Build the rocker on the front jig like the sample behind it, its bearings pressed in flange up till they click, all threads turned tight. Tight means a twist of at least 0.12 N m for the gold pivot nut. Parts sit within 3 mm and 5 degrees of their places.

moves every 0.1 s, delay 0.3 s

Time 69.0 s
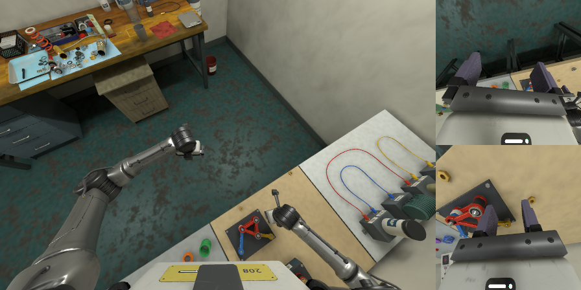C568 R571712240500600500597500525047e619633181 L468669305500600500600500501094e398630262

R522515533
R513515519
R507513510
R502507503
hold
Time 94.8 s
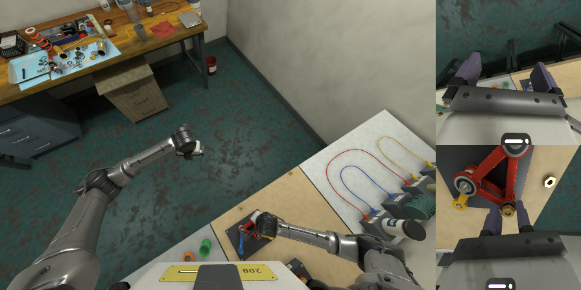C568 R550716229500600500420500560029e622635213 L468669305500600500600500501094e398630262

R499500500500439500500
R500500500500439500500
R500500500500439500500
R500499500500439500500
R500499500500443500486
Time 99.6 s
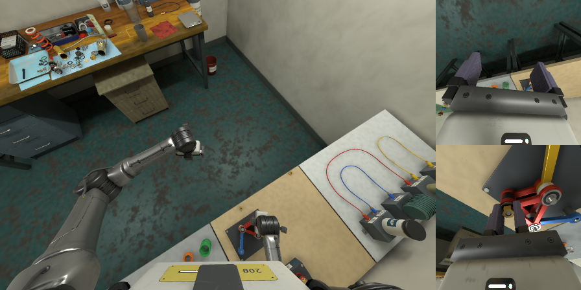C568 R550717229500600500490500400025e551643152 L468669305500600500600500501094e398630262

R500500501500475500500
R500500501500452501500
R502500500500441500500e570503512
R500500500500439500500
R499500500500438501500
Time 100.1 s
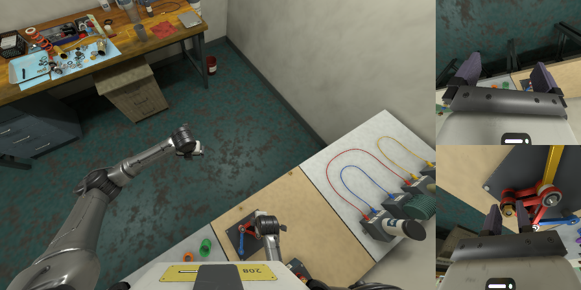C568 R550717229500600500505500400029e556643152 L468669305500600500600500501094e398630262

R500500500500438501500
R501500499500439500500
R500500500500439500500
R499500500500439500500
R500500500500439500500
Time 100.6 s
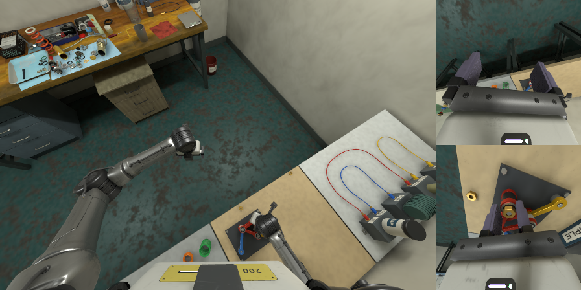C568 R550717229500600500591500459029e590643163 L468669305500600500600500501094e398630262

R500500500499439500500
R500500500499439501500
R500500500499439501500
R500500500500439500500
R500500500500439500500
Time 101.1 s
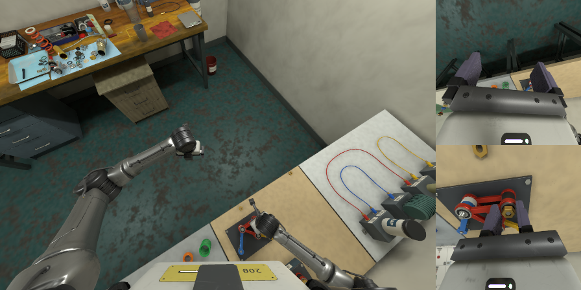C568 R550717229501600500576499565029e611641183 L468669305500600500600500501094e398630262

R500500500500439501500
R500499501500439501500
R500499500500439500500
R499500500500438500500
R500500500500439500500
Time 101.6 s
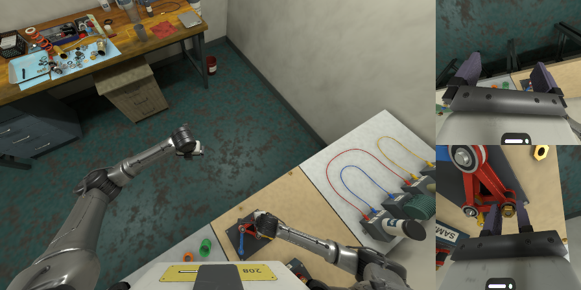C568 R550717229500600500475500597029e620637203 L468669305500600500600500501094e398630262

R500500501500439500500
R500500500500439500500
R500500500500438500500
R500500500500439500500
R499500500499439500500
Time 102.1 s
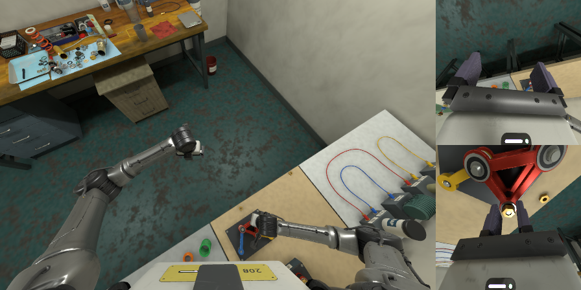C568 R550716229500600500402500520029e623634219 L468669305500600500600500501094e398630262

R499500500499439500500
R500500500500439501500
R501500500500443501486
R500500500500463500500
hold
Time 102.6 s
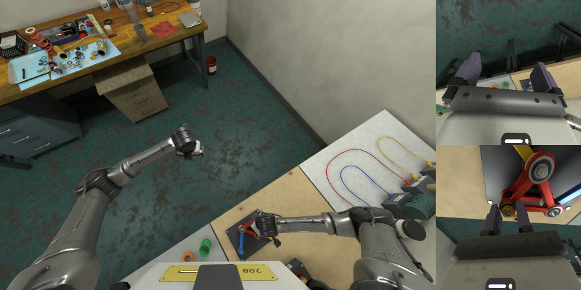C568 R550717229500600500440500420029e621631235 L468669305500600500600500501094e398630262

hold
hold
hold
hold
R500500501500500500492
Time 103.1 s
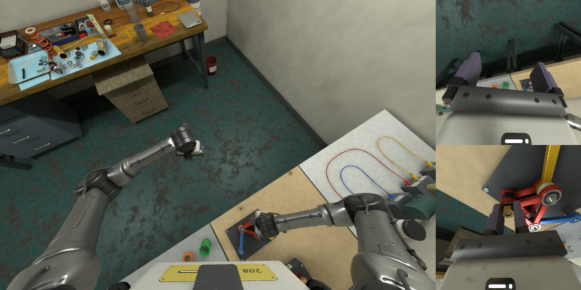C568 R550717229500600500491500400021e619629243 L468669305500600500600500501094e398630262

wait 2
R500500501500525500500
R500500501500550500500
R500500501500561500500
R500500501500561500500
R500500501500561500500
R500500501500561500500
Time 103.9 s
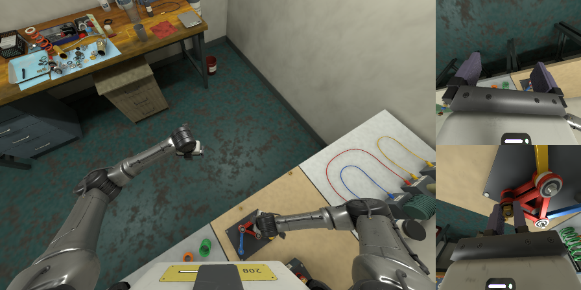C568 R550717229500600500457500410020e621630238 L468669305500600500600500501094e398630262

R500500501499561500500
R500500501499561500500
R500500501500562500500
R500500501500562500500
R500500501500561500500
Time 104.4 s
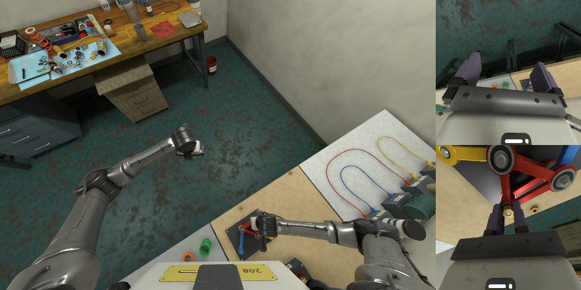C568 R550717229500600500400500499020e623633222 L468669305500600500600500501094e398630262

R500500501500561500500
R500500501499562500500
R500500501499561500500
R500500501500561500500
R500500501500561500500
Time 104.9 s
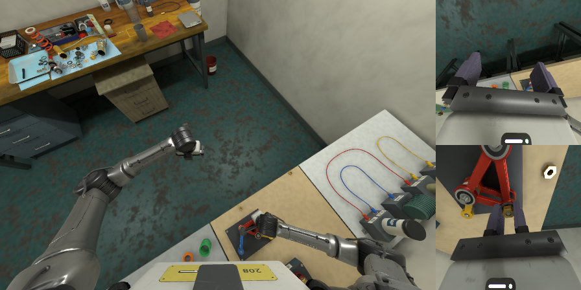C568 R550717229500600500456500590020e621637206 L468669305500600500600500501094e398630262

R500500501499561500500
R500500501499561500500
R500500501500561500500
R500500501500562500500
R500500501500562500500
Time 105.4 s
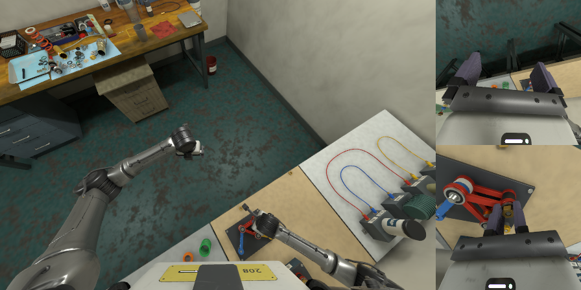C568 R550717229500600500562500579020e614640188 L468669305500600500600500501094e398630262

R500500501500561500500
R500500501500561500500
R500500502500561500500
R500500502500561500500
R500500502500560500500
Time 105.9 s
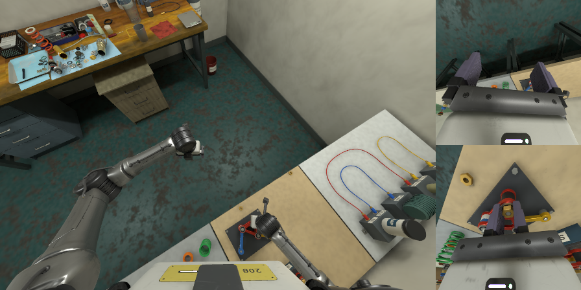C568 R550717229500600500598500478020e596643167 L468669305500600500600500501094e398630262

R500500502500556500500
R500500501500550500500e444498492
R500500501500540500500
R500500501500530500500
R500500501500517500500
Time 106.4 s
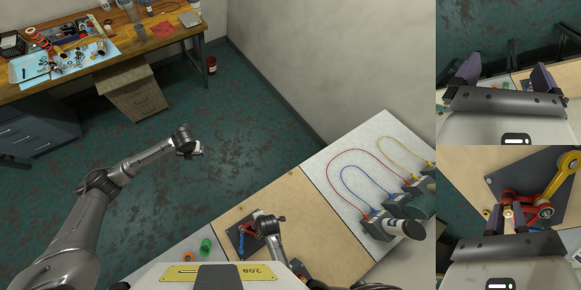C568 R550717229500600500525500403020e563643153 L468669305500600500600500501094e398630262

hold
hold
R500500501500502500511
hold
hold
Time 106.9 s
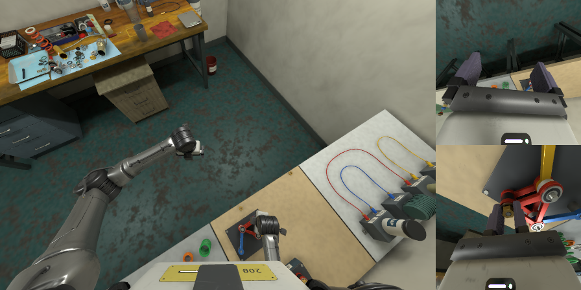C568 R550717229500600500482500402021e548642152 L468669305500600500600500501094e398630262

hold
hold
hold
hold
hold
R498492501500492500500
